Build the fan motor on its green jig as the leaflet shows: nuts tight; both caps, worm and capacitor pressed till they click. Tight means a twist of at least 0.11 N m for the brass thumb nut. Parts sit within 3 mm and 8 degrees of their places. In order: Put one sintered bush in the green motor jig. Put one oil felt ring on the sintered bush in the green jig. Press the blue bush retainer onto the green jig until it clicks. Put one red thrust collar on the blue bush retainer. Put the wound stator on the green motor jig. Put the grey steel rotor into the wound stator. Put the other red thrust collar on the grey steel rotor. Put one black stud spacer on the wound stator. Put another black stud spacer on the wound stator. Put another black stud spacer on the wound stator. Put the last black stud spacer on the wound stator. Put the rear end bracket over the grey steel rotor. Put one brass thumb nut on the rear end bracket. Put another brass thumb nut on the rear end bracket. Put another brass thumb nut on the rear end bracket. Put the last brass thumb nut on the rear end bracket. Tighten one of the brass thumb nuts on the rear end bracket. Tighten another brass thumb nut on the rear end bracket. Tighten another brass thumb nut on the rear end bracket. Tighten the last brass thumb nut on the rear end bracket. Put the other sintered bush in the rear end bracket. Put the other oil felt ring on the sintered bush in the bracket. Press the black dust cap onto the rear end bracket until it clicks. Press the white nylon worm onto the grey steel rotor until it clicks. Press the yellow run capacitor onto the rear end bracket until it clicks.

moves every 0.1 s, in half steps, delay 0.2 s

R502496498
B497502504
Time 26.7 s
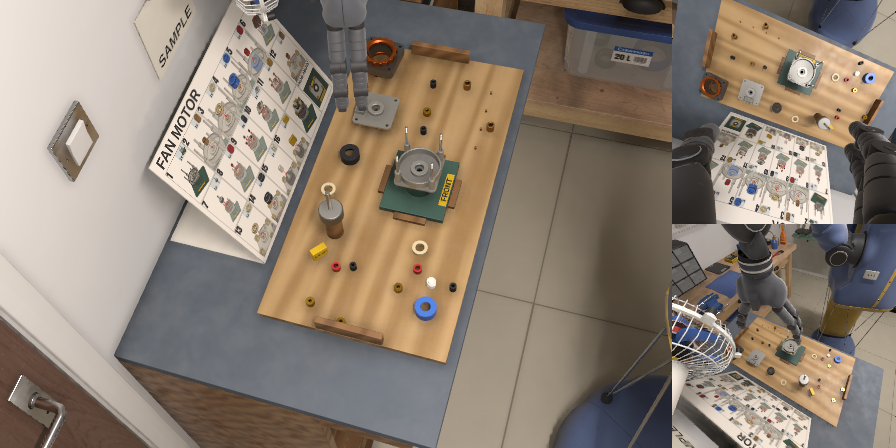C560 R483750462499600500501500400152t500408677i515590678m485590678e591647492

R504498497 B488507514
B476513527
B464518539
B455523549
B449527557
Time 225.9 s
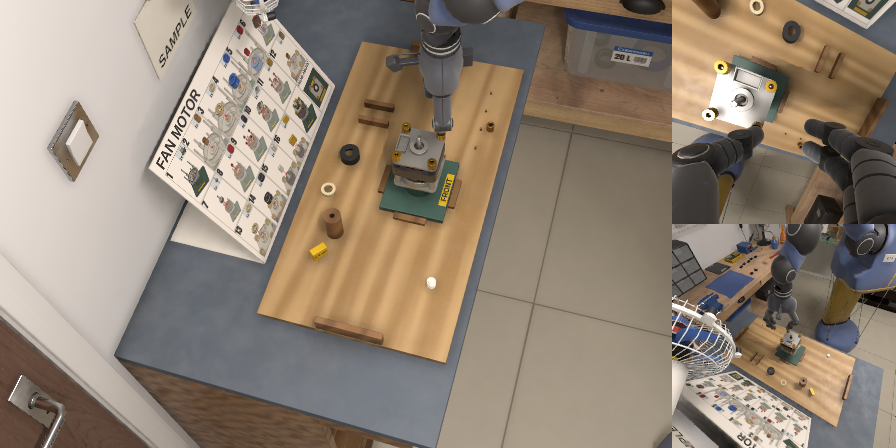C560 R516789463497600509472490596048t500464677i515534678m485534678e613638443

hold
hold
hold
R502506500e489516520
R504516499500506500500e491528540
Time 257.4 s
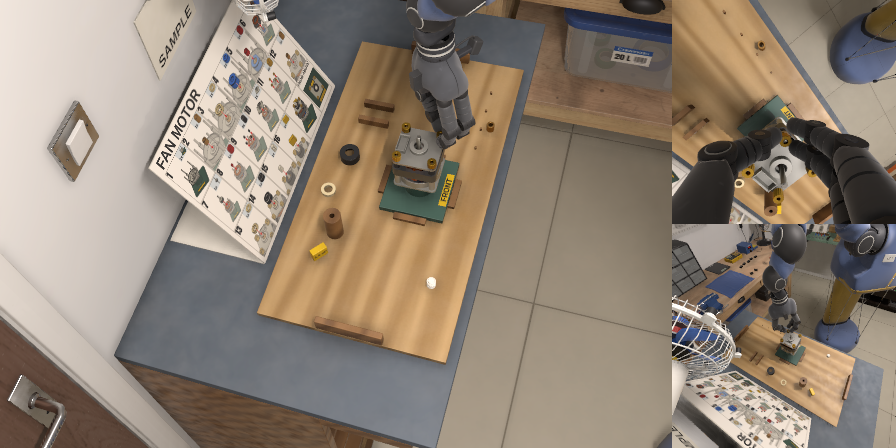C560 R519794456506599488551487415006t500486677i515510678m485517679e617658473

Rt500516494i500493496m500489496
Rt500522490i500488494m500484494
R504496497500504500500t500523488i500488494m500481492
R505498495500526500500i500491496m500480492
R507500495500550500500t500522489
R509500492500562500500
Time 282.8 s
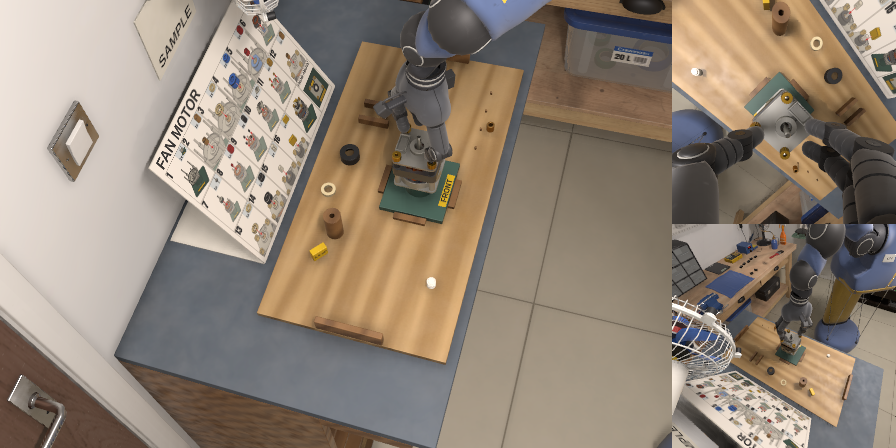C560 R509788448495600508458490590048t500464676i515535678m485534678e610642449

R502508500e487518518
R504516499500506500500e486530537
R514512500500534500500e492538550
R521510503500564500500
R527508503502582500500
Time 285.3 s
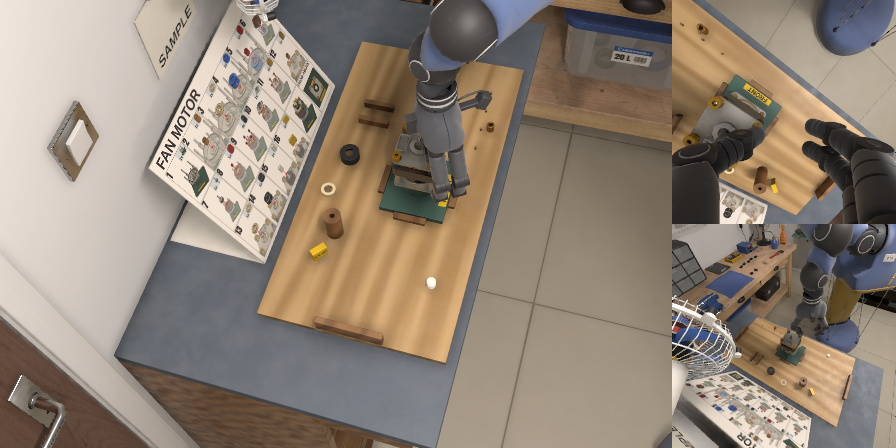C560 R514789430499600492500492400048t500465677i515535678m485534678e610680487

R474510513496600501500
R476510516496600503500t500490501
R481510521496602503500
R484510527496604503500
R491510528498604502500t500491502e499532516
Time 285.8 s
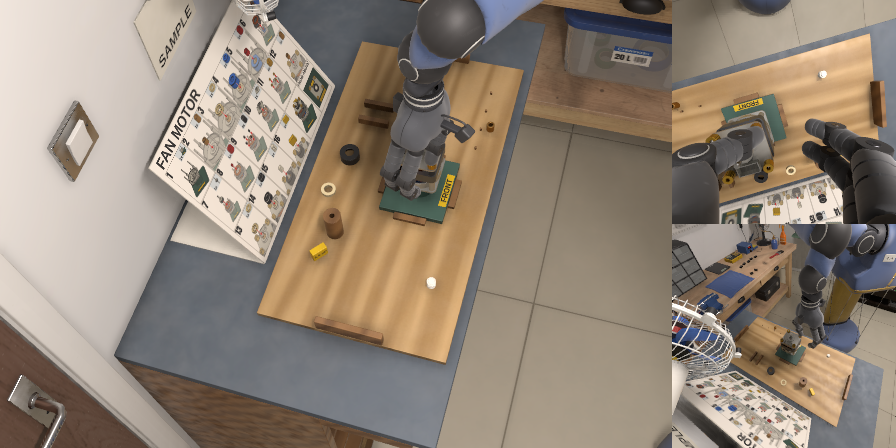C560 R507789433493600495427492432049t500464676i515535678m485534678e607689490

R497508529501600504500
R503508528501594504500e504516510
R507508527501592504500e505510507
R511510527500594502500e505502503
R512510520500580502500e507480493
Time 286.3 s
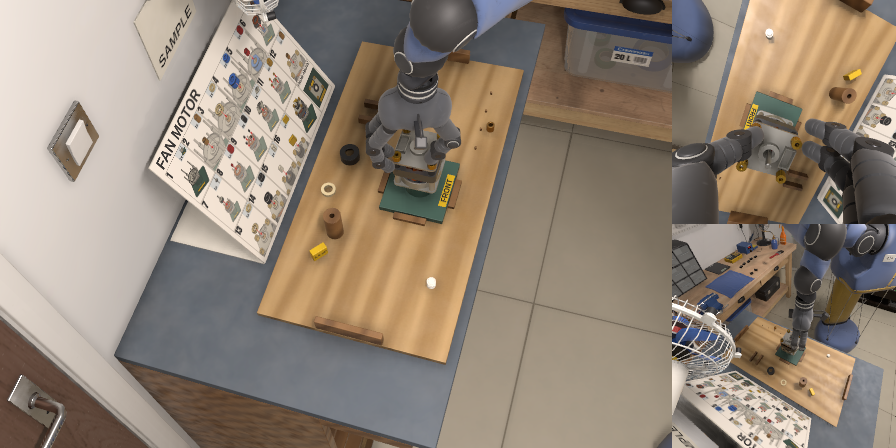C560 R504789441491600501402491516049t500463676i515535678m485534678e607690491

R510508510501544504500e507480493
R506508501503514504500t500492503
hold
Rt500492503
R502506498
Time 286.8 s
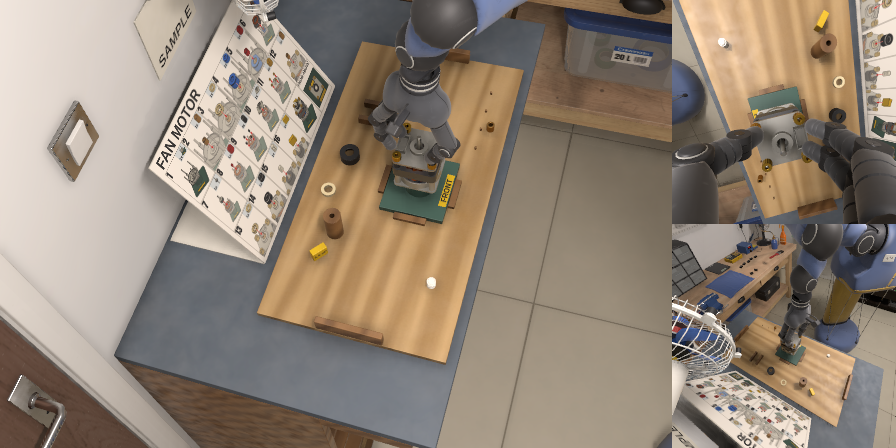C560 R506789445493600504418492557048t500464676i515535678m485534678e608685489

R504498497t500493502e504494497
R503492495503490504500e509468484
R500492486501460504500e511464482
R498494478500432502500t500496500e506478489
R496496476500418502500t500504499e503490495
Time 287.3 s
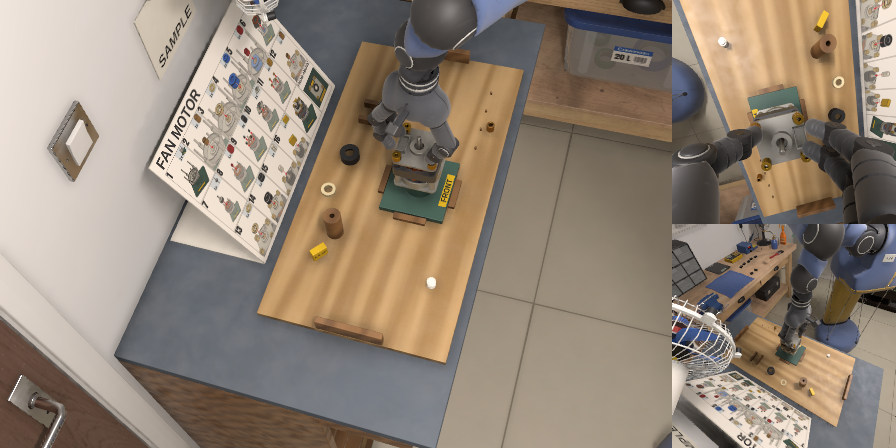C560 R505789444492600504412491546054t500458679i515535678m485534678e609679486

R500496474500408502500t500506498e503490495
R505496469498400500500e503486493
R511496470498402500500t500503499e503490495
R514496473498408500500e501504504
R516496477500408500500e500504502
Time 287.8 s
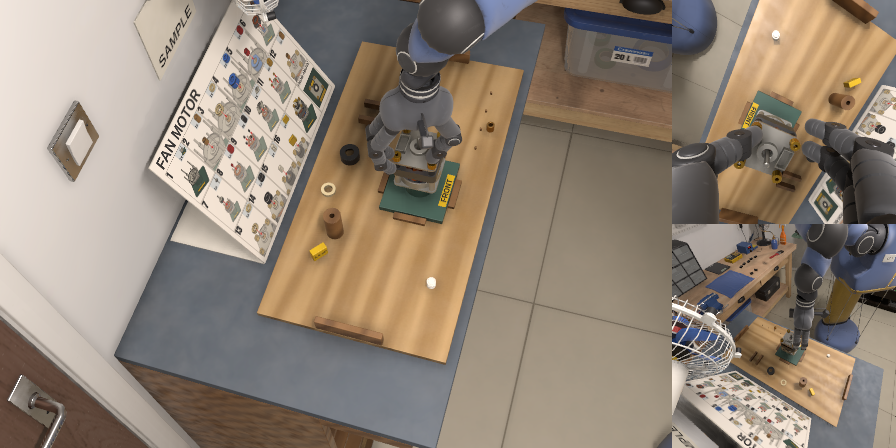C560 R505789437491600497404490473049t500463677i515535678m485534678e611674483

R523496478500404500500e503488491
R527496479500398500500e503474483
R532496484498398500500e505470481
R533496492498400500500
R532498499500400500500
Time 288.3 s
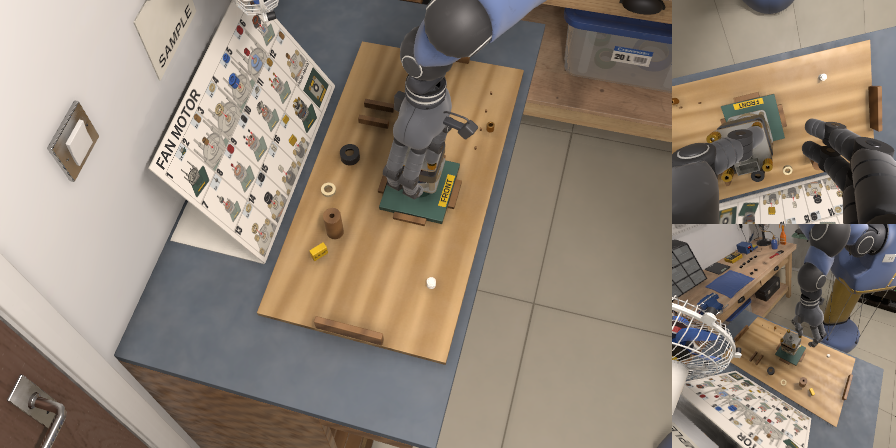C560 R511788431496600491470491405048t500464677i515535678m485534678e612669480

R531496503500400500500
R530496507500402500500
R528496511500402500500e499458458
R527498518500404500500e496456452
R522496521500404500500
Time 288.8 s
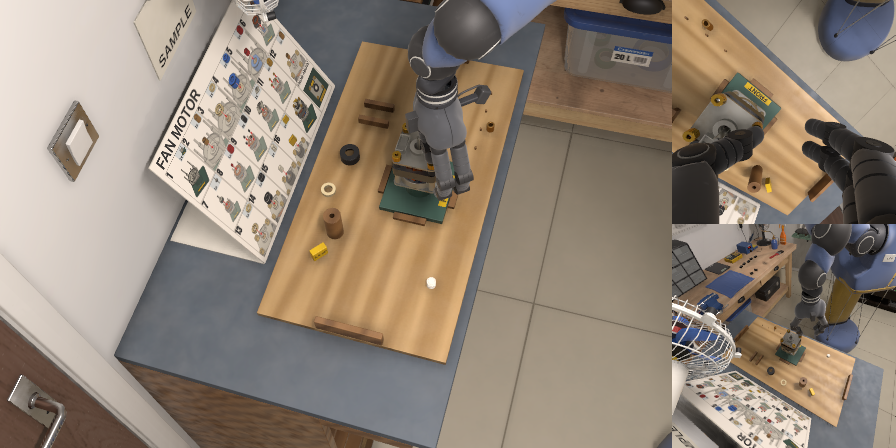C560 R518788432504600492549491414048t500464677i515535678m485534678e614658471

R518496523500404500500
R513498526500404500500
R509496527500404500500
R505496528500406500500e487466445
R498496527500404500500
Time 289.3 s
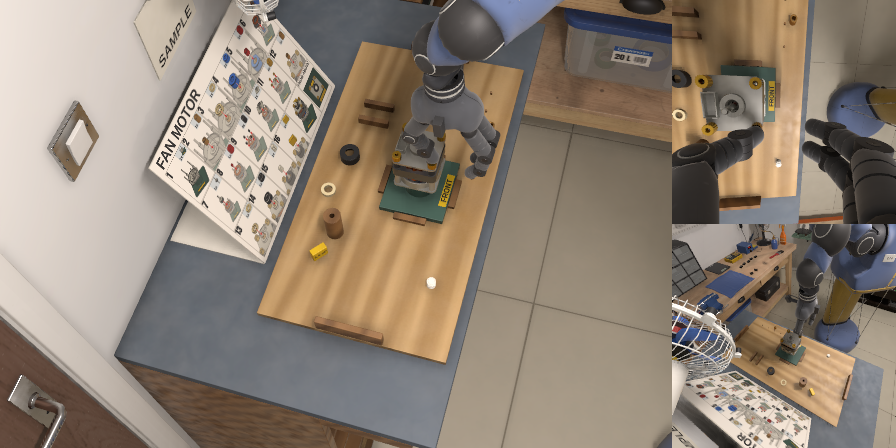C560 R522789439509600499599491493048t500464677i515535678m485534678e613647458

R493496528500402502500
R488496526500400502500
R483496521500402502500
R481496518500404502500e483490471
R478496512500402502500e486500488
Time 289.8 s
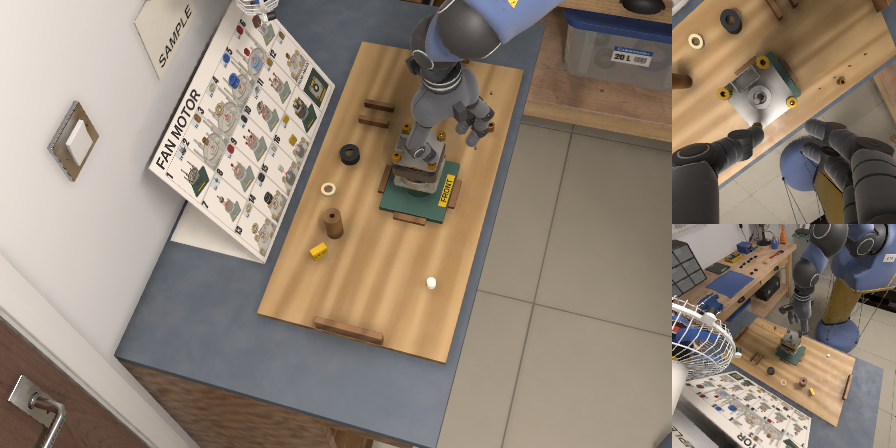C560 R520788446507600506573491567048t500464677i515535678m485534678e610639443

R475496508500402500500e488506500
R474498504500402500500e487510504
R473498498500400502500e489508504
R475496494500406502500e490506504
R485496494500440502500e492506503
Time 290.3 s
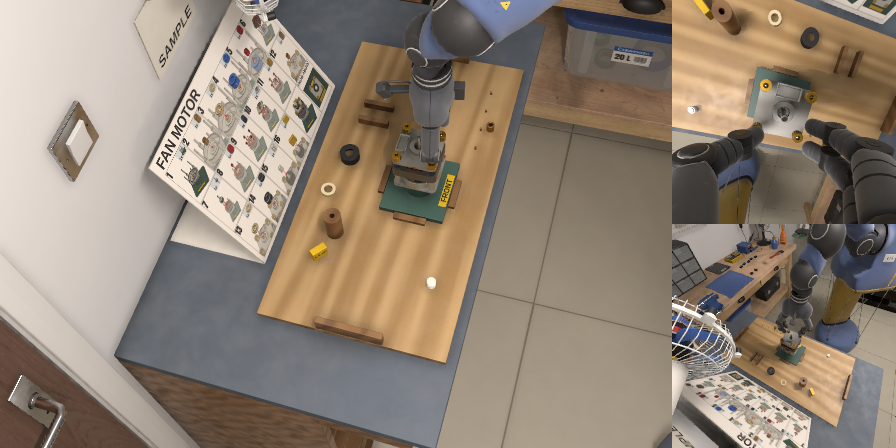C560 R513789448499600509493491599048t500464677i515535678m485534678e609638441

R497496496e493508505
hold
hold
R504508497e489516518
R504516499500506500500e486530539
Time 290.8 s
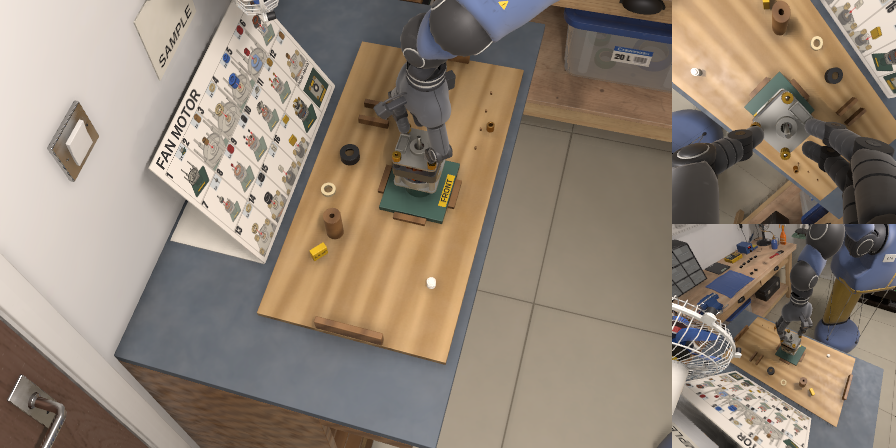C560 R510788448495600509458490590048t500464677i515535678m485534678e609638441

R513512502500534500500e493536554
R521510506500568500500e496534549
R527508505502586500500e496528537
R531508501504596499500t500498501
R534508494504604499500
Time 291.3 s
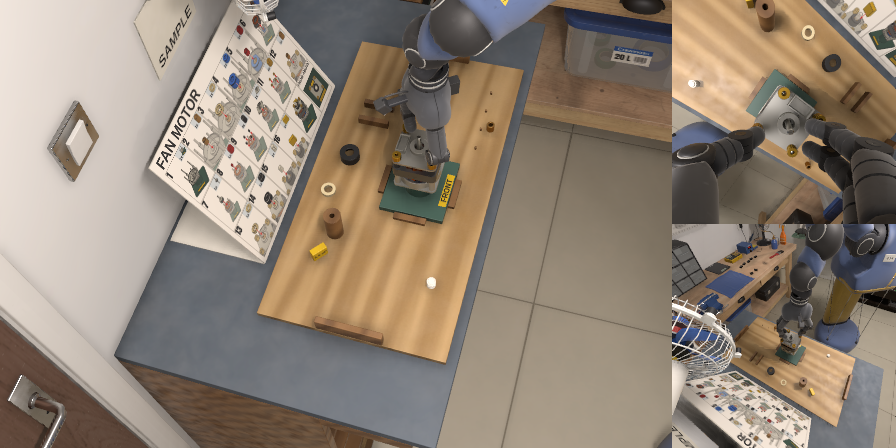C560 R513790448499600507497493600047t500465676i515535678m485534678e610644452

R531508489504604499500t500498502
R530508485504602497500
R525508481504602497500t500497502
R522508476503602495500t500496502
R518508475503602495500
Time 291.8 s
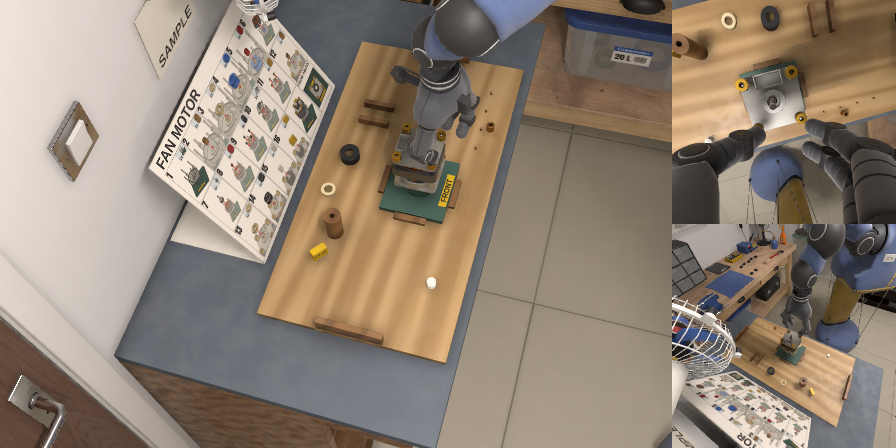C560 R520790445505600504578494562046t500466676i515535678m485534678e613651463

R513508471501600496500t500495502
R509508470501600496500t500494502
R503508471499598494500e481544532
R497508470499598494500t500494502
R493510473499596496500
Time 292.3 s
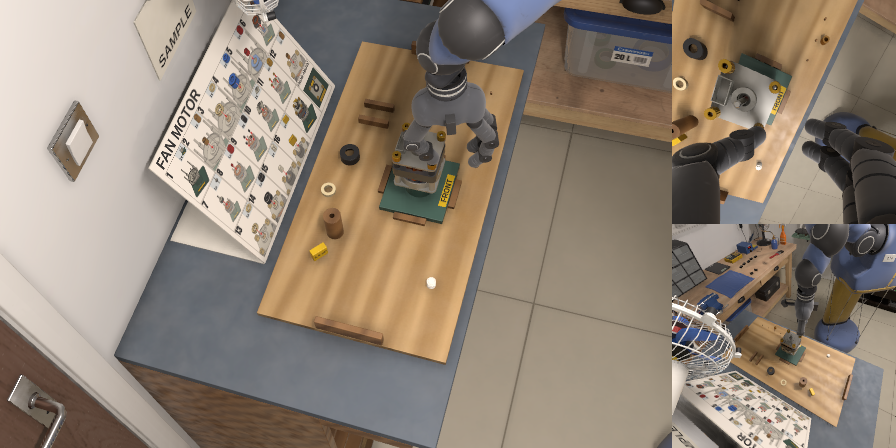C560 R522790438506600499599494485046t500466677i515535678m485534678e614661474

R490510475497590496500t500493502
R486510480497586496500e482544527
R483510483497586496500t500493501e485532519
R479510485495590497500e486538523
R476510490496594499500t500493501
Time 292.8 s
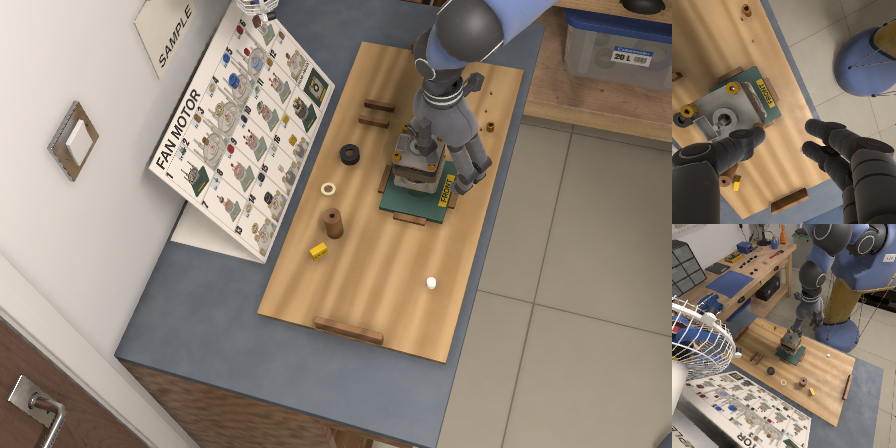C560 R518790432503600494548493413047t500465677i515535678m485534678e612670480

R473510497496598499500
R472510501496600501500
R472510505496600501500t500493502
R475510510496600501500
R476510516496600503500
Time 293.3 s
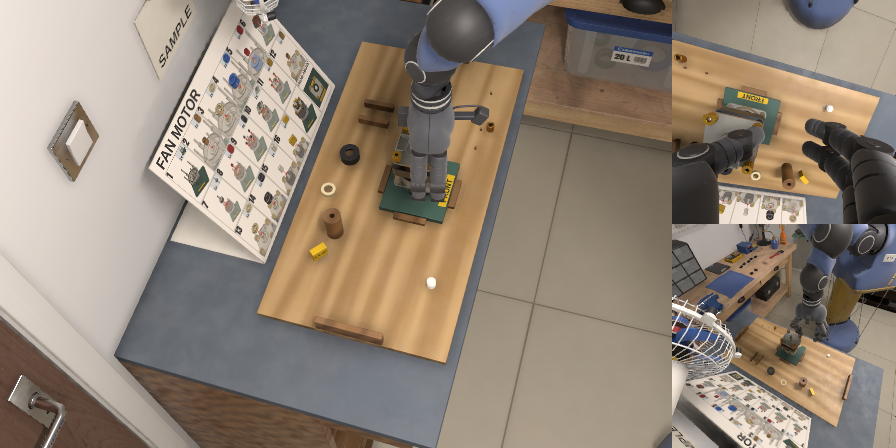C560 R510790431496600493462492408048t500464676i515535678m485534678e609679486

R481510521496602503500e498546527
R486510527496604503500e500540522
R491510530498606502500t500495502
R497510531499606504500t500495502
R503510530501606504500
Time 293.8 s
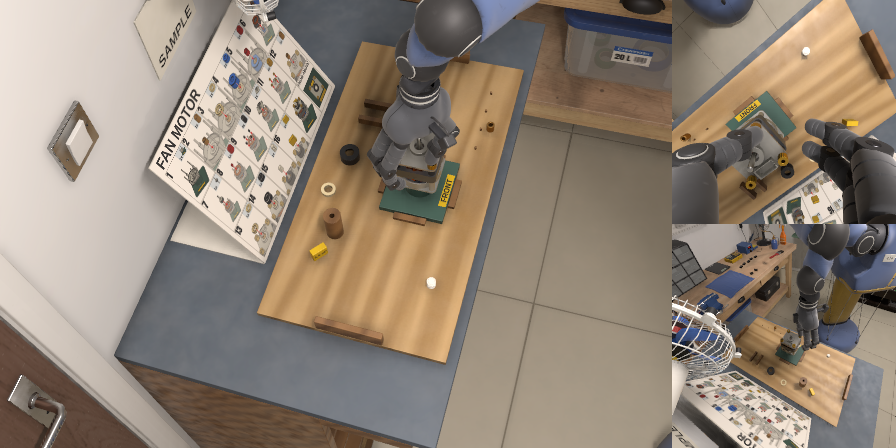C560 R505789437492600498403492475049t500463677i515535678m485534678e607685488

R509510529501604504500
R513510526501598504500
R511510516501564504500
R505510505503526504500
Rt500495501
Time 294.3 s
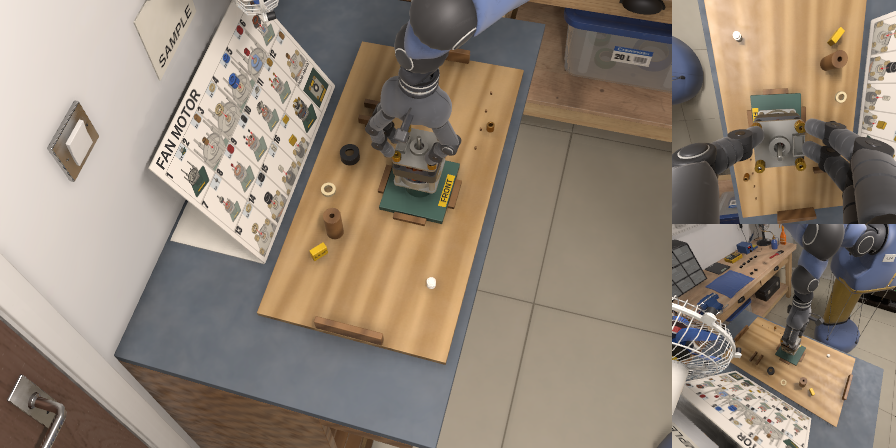C560 R506789444493600504416491553048t500464677i515535678m485534678e607690491

hold
hold
R502502500e504496501
R502492498500498502500e509476492
R500490490500472502500t500497501e511462484
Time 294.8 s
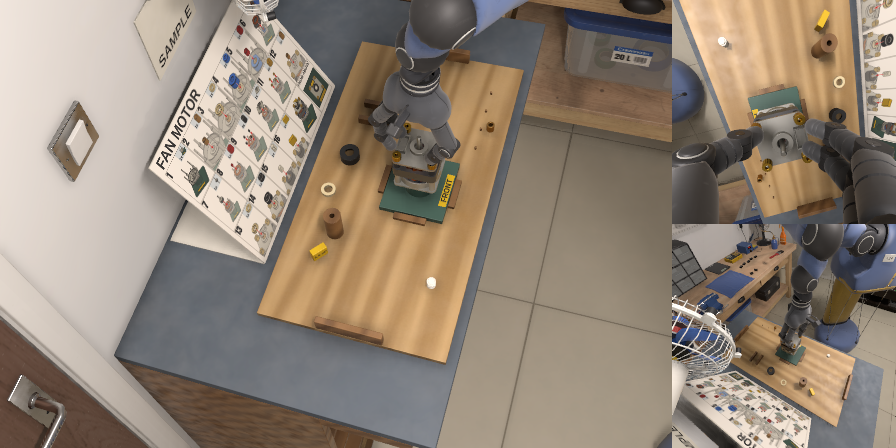C560 R506789445493600505418491556049t500463677i515535678m485534678e607689491

R499492480501440504500t500500501e510472488
R498492476501420504500t500503499
R499494472500408502500t500504499
R503496471500402500500
R509498470500398500500e503486491
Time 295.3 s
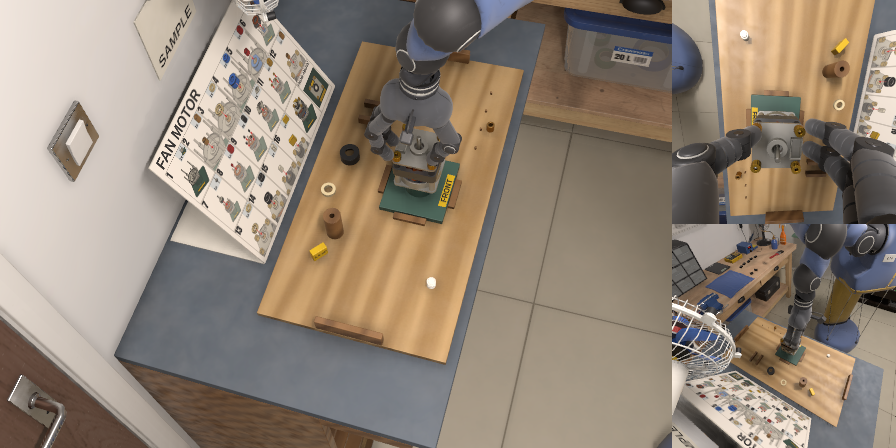C560 R505788441490599502402490514051t500462677i515535678m485534678e609681487

R515496469498396500500e505484491
R520496472498398500500e505482491
R523496478498404500500
R524498484500410500500e501490494
R526496487500408500500e501496496
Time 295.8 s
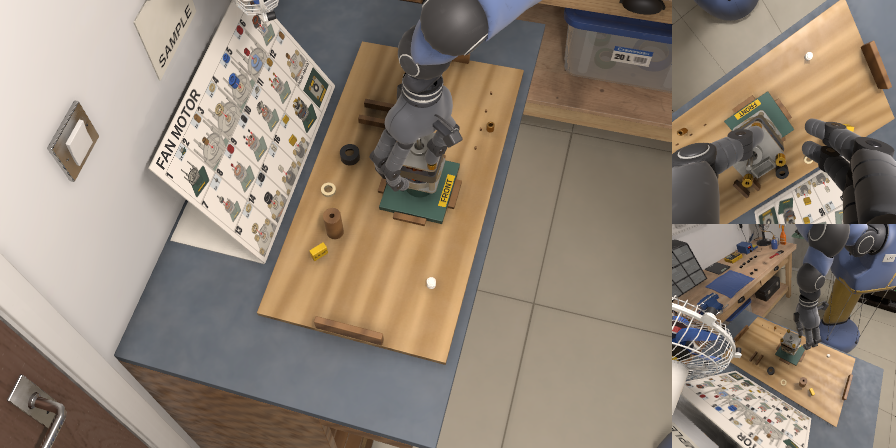C560 R508789432493600493436490424049t500464677i515535678m485534678e611675484

R531496491500404500500e502486489
R532496495500402500500e503472481
R533496500500402500500e504464475
R531496505500404498500
R528496511500404498500
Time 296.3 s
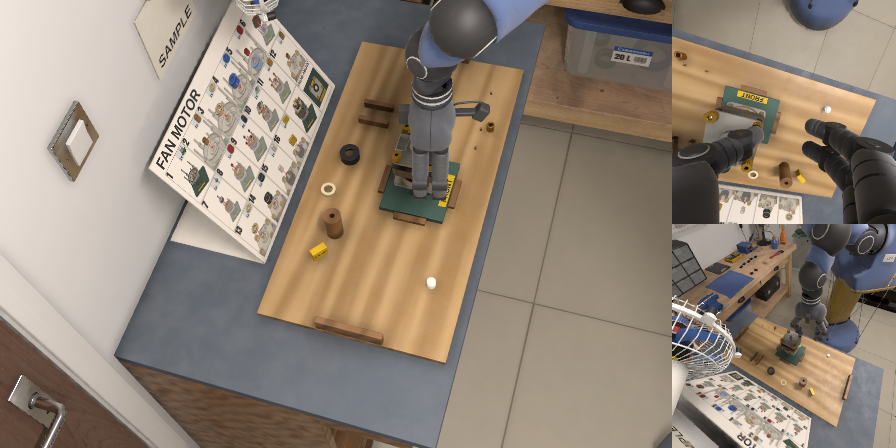C560 R515788430501600491519491402049t500464677i515535678m485534678e613668480

R525496516500404500500
R524498520500406500500
R520498523500404500500e496458456
R516496524500404500500e494456452
R510496525500404500500e492460453
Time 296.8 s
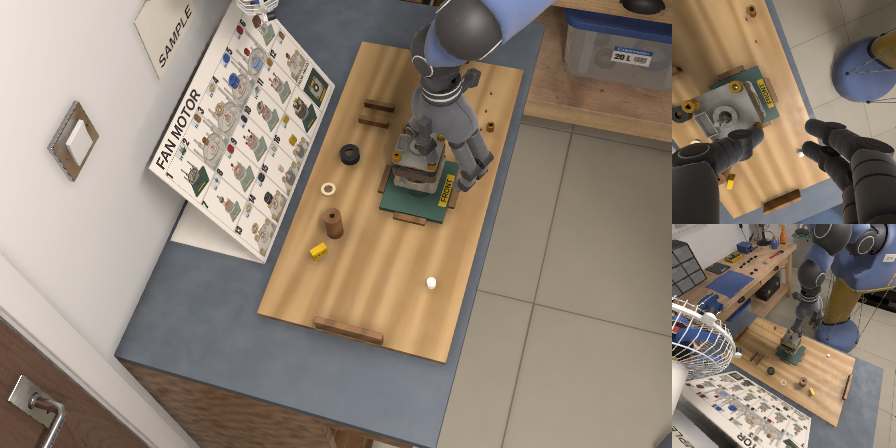C560 R521789435507600495583491445049t500464677i515535678m485534678e614657469

R505496528500404500500e490464453
R501498528500404500500e490468453
R495496527500402500500e488470453
R490496526500402502500e486472454
R486496523500402502500e486474454
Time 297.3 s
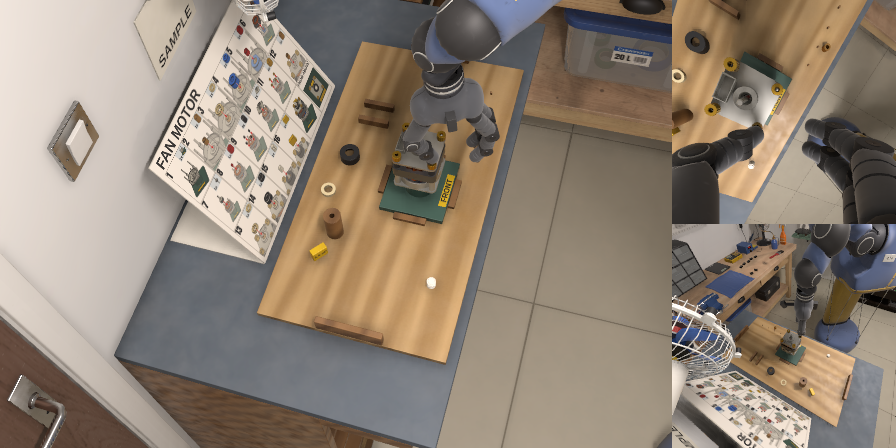C560 R522789442509600503595491530049t500464677i515535678m485534678e612646456

R483496519500400502500
R478496516500398500500
R474496513500398502500
R473496507500398502500
R473496498500398502500e487498484
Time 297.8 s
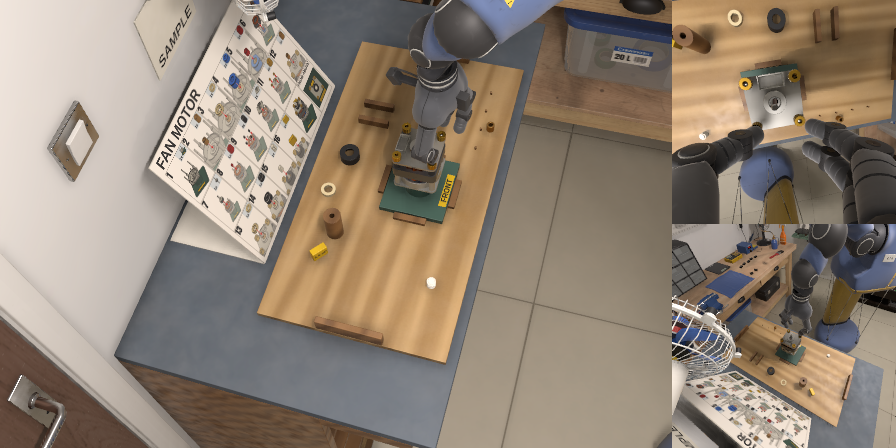C560 R516789448503600509533491594049t500464677i515535678m485534678e609639444

R473496495500402502500e489506498
R483496495498434500500e491508508
R495496497500472500500e493508507
hold
hold
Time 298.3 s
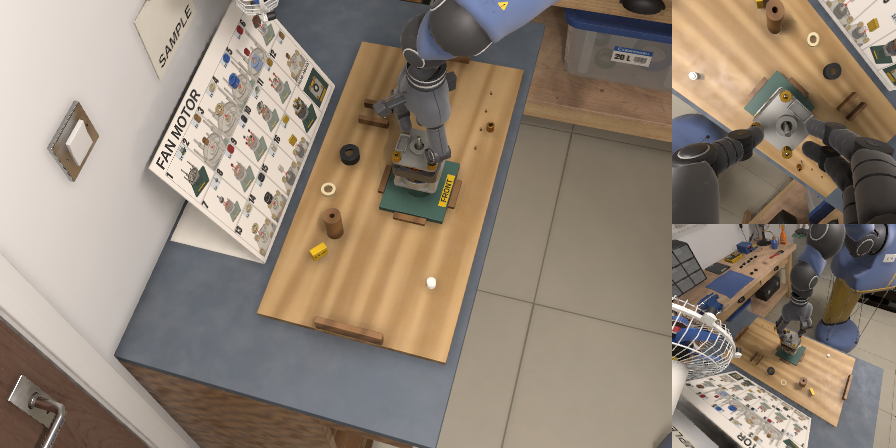C560 R509788448496600509458491590049t500464677i515535678m485534678e608638441

R504506499
R504516499500506500500e488528539
R513514502500536500500e494538560
R521510506500568502500
R525510506502586502500
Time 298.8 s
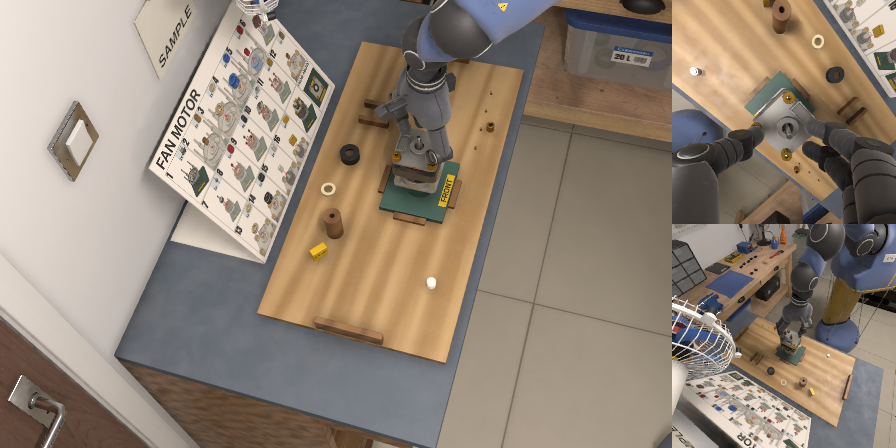C560 R511790448497600508467491594047t500465676i515535678m485534678e609642447

R530508499502596500500
R532508495504604499500t500499501
R531508489504604499500t500498501
R528508485504604497500
R525508481504604497500t500496502
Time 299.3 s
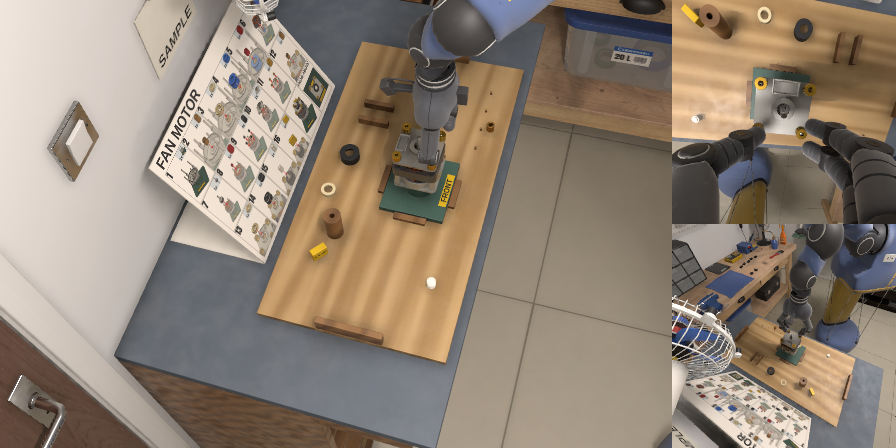C560 R517790447502600507542493590047t500466676i515535678m485534678e612648459

R521508478503602495500
R518508475503602495500
R511508472501600496500t500495502e485540533
R507508470501600496500
R503508471501598496500t500494502
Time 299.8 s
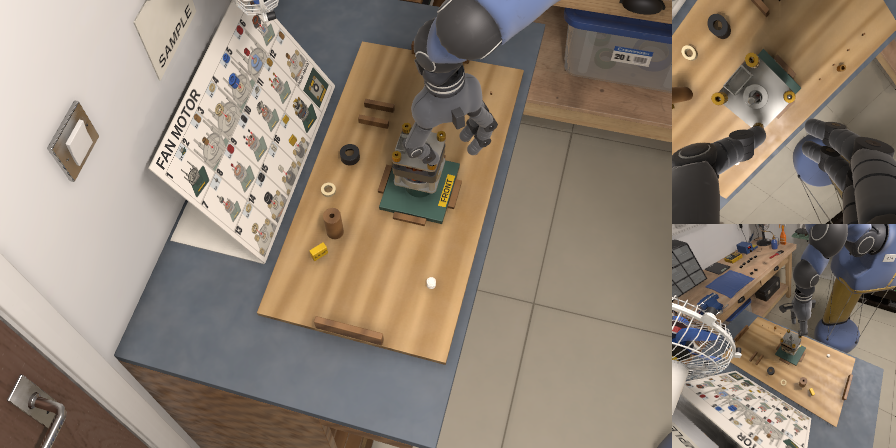C560 R522790441507600501598493521046t500466676i515535678m485534678e614657470

R497508472499598496500t500493502
R493508473497596496500
R490508477497592496500t500493502
R486508480497586496500t500493502
R485508482497586496500t500493502e485532517
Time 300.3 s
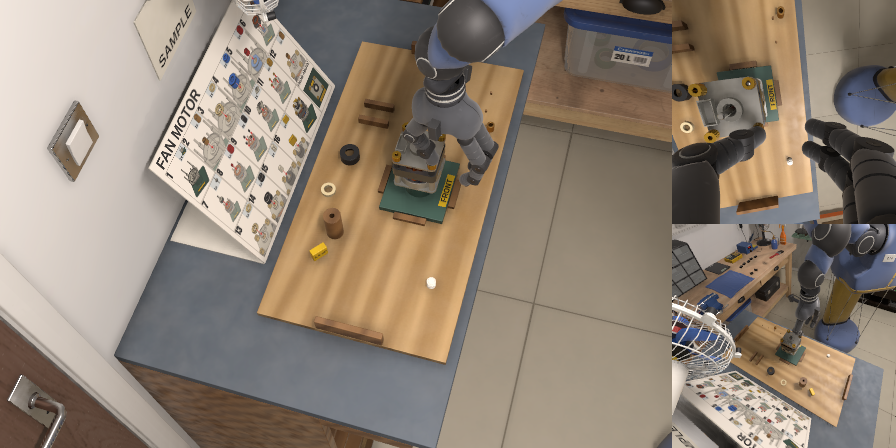C560 R520790434505600495578493438047t500466676i515535678m485534678e613668479

R479508485495590497500t500492502e487530517
R476510490496594499500
R475510496496598499500t500493501
R472510503496600499500
R473510507496602501500
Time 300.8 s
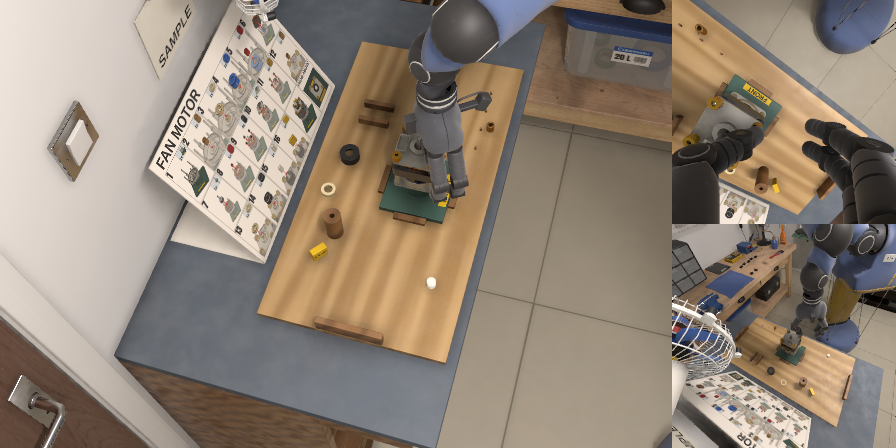C560 R514790430499600492508492401048t500464677i515535678m485534678e611675484

R475510510496602503500
R478510516496600503500
R483510521496602501500e496542523
R486510525498604502500
R491510528498606502500t500495502
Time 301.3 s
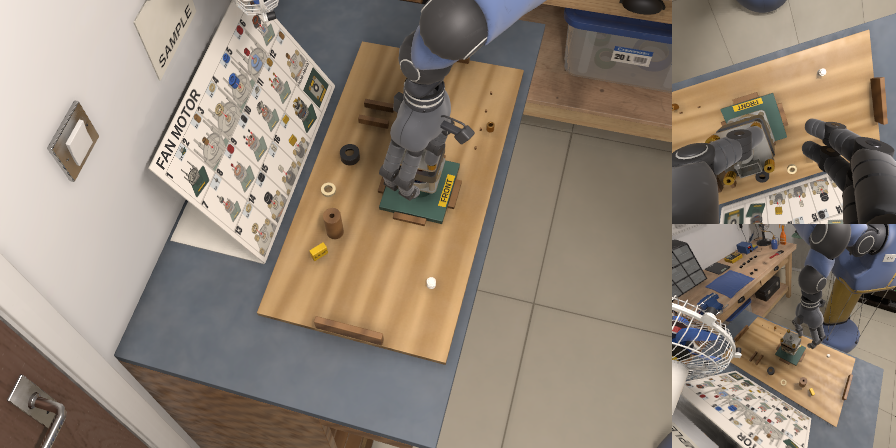C560 R507790433493600495426491434049t500463676i515535678m485534678e608684488

R497510529499606504500
R503510530499606504500
R509510529501604504500
R513510526501598504500t500495502
R511510516501566504500
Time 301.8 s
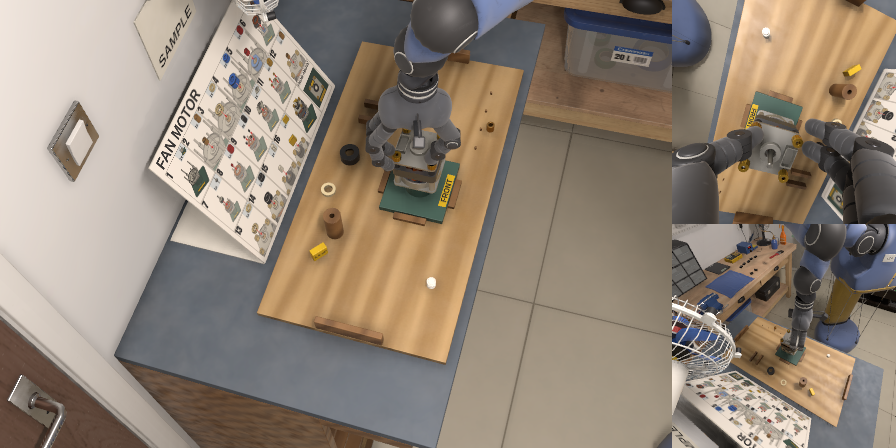C560 R505790442491600502403491522049t500464676i515535678m485534678e607689490

R505510505501528504500
hold
hold
R502500498e503490495
R501492496502496502500e508468486
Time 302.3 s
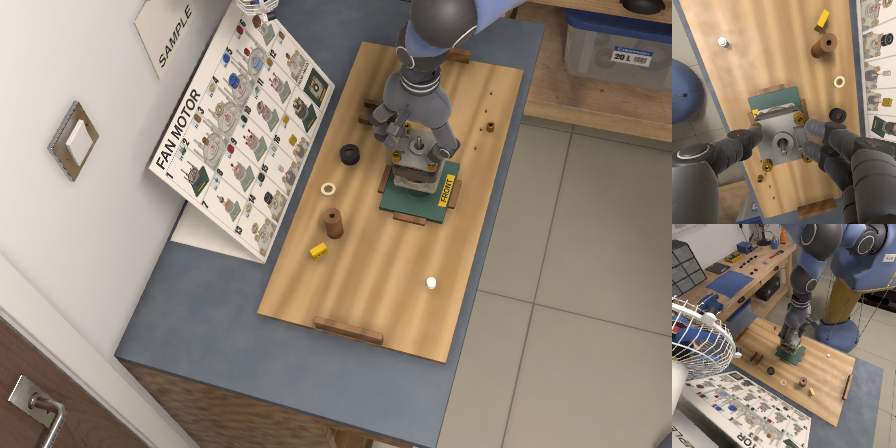C560 R506790445493600504418491557049t500463677i515535678m485534678e607691491

R500490486501468504500t500496501e511460484
R498492478501438504500t500499500e510474490
R498492478500420502500t500503499e505488495
R500496474500408500500t500504499e502494498
R503496471498400500500e501490496
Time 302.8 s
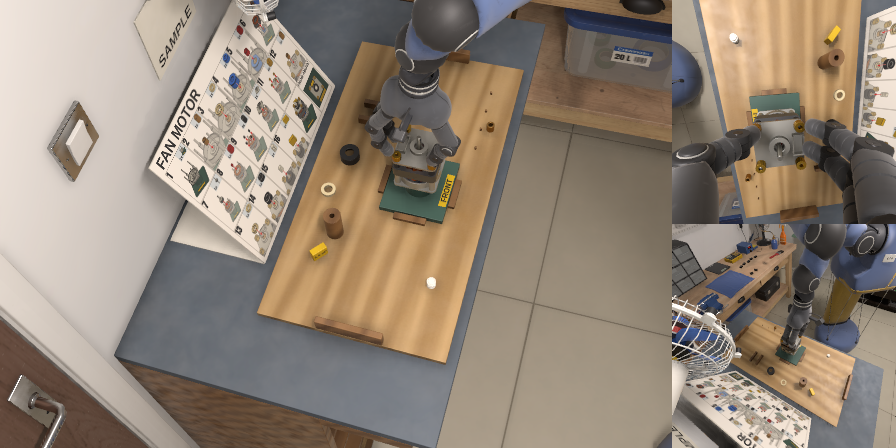C560 R505789441491600502403490521052t500460678i515535678m485534678e609682487

R509496468498396500500t500502499e505488495
R515496469498396502500e507484493
R520496472500400502500e505482491
R523496480500406500500e502482489
R524498484500410498500e500498498
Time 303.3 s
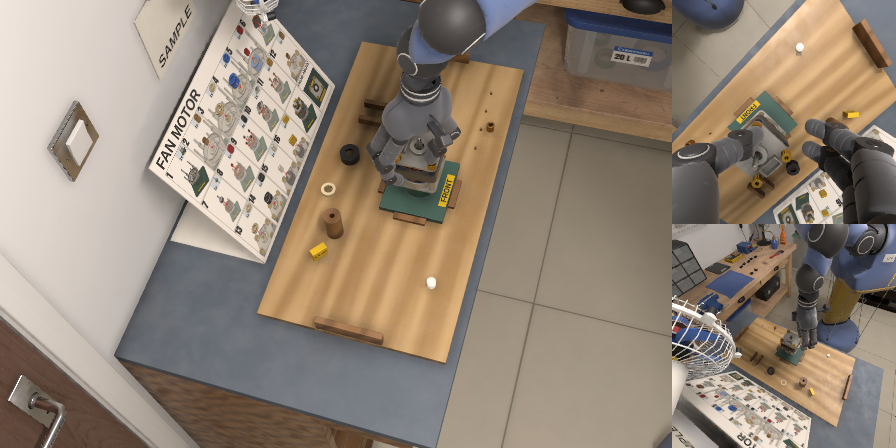C560 R507788433492600494425490434048t500464677i515535678m485534678e611676484

R526496487498408500500
R531496491498402500500
R534496496500400500500
R533498500500402500500
R529496505500404500500
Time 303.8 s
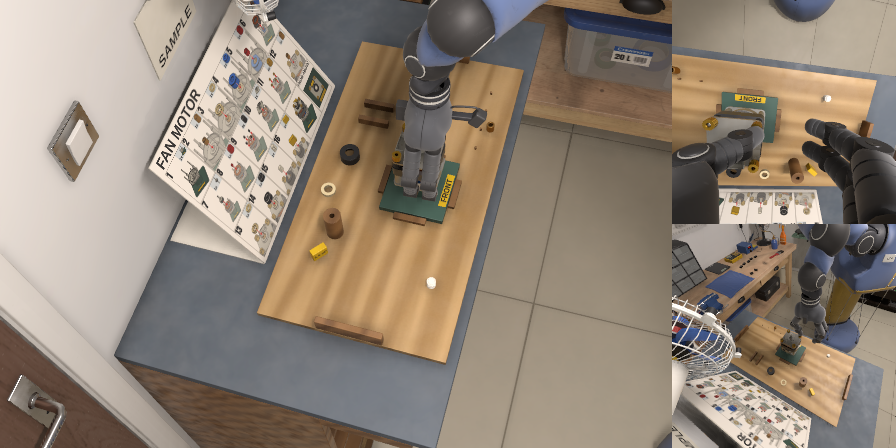C560 R513789431498600490494490401048t500464676i515535678m485534678e613671481

R528496511500406500500
R525496516500404500500e499454458
R524498520500404500500
R520496521500406500500
R516496524500404500500
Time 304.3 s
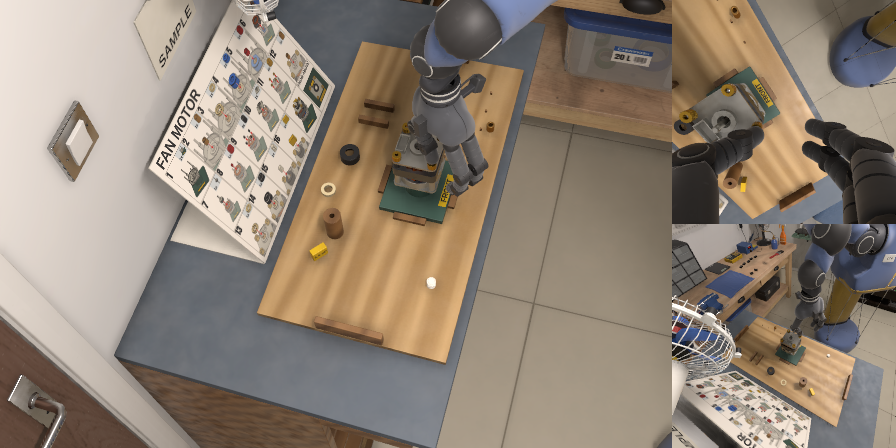C560 R520789433506600493573491433048t500464676i515535678m485534678e614659472

R511496529502404500500
R505498528500404500500
R499498529500404500500e487464449
R495496527500402502500
R490494526500400502500
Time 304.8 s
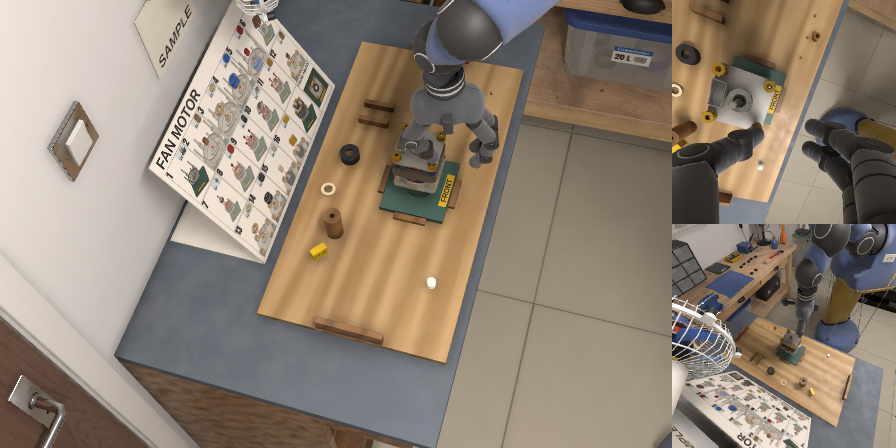C560 R522789440509600501599491514048t500464676i515535678m485534678e613648459

R486496523500400502500
R481496520500402500500
R476498514500400500500
R473496511500398502500e482482456
R473496507500398502500e486486466
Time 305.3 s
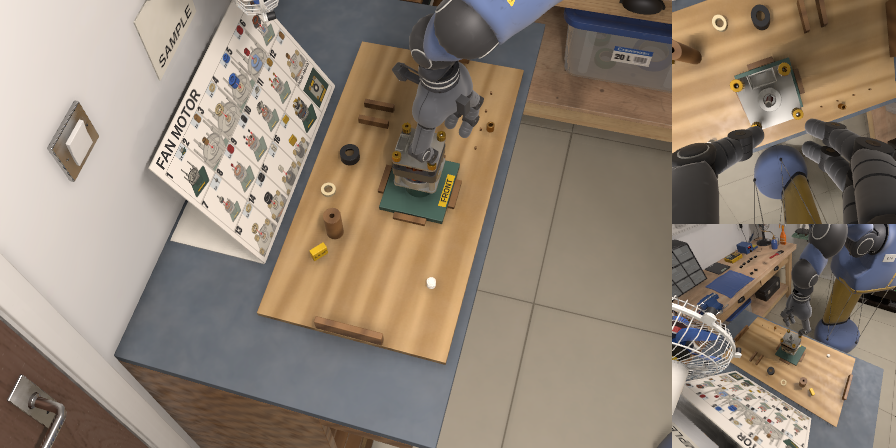C560 R518789447505600508549491587048t500464676i515535678m485534678e610641446

R473494498500398502500e489498486
R475496494500404502500e490506502
R485498494498436502500
hold
R502496498
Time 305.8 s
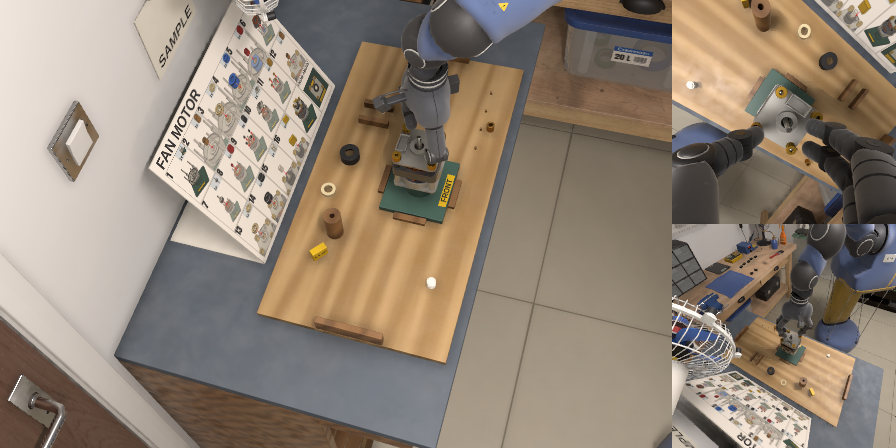C560 R510789448496600509462490592048t500464676i515535678m485534678e608638441

hold
hold
hold
R504508499e487516517
R506516499500506500500e486528537
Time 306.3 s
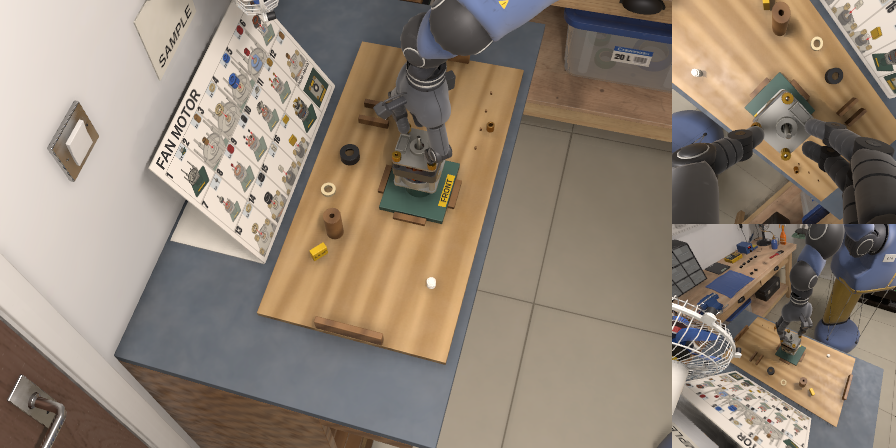C560 R509789448495600508458491590048t500464676i515535678m485534678e609638441

R513514502500534500500e493536552
R521510504502566500500e496534549
R527508503502586500500e495530539
R531508501504596499500t500498502
R534508494504602499500
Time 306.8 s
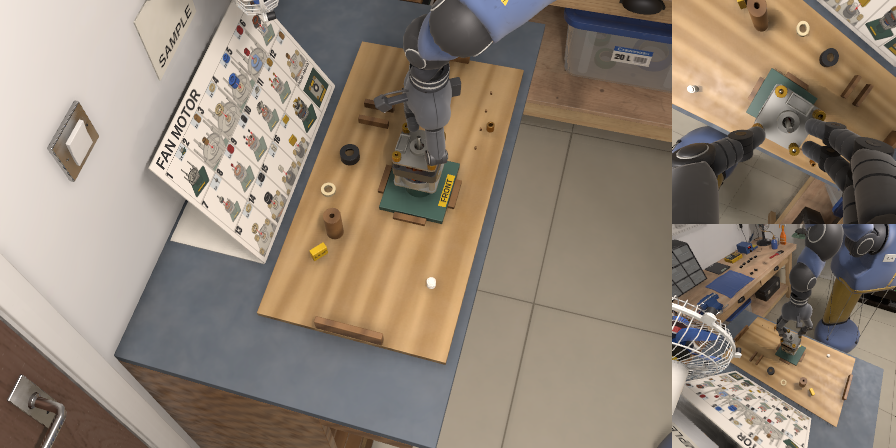C560 R513790448499600508497492600047t500465675i515535678m485534678e610644452

R532508488504604499500t500497502
R530508485504604497500
R527508481504602497500t500495502
R522508476503602495500
R518508473501602496500t500495502
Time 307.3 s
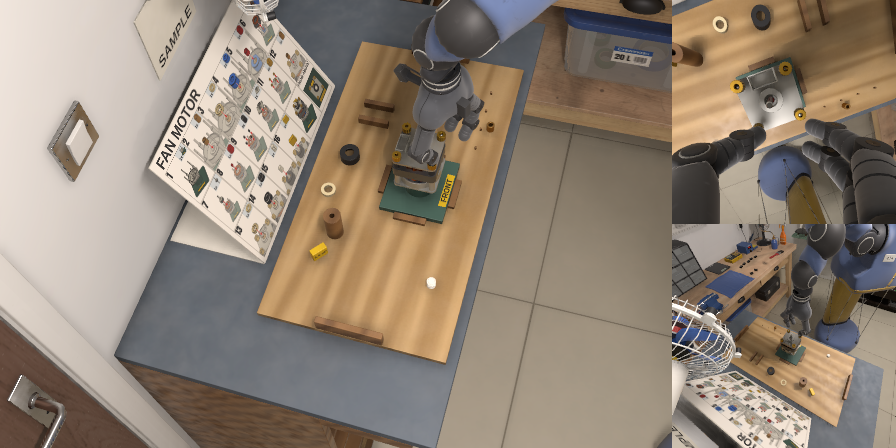C560 R521790444505600504584493554046t500466676i515535678m485534678e613651463

R511508472501600496500t500494502
R509508470501598496500
R503508469499598494500t500493502e483544531
R497508470499596494500t500493502e483546533
R493508473499594496500t500493502e482552536
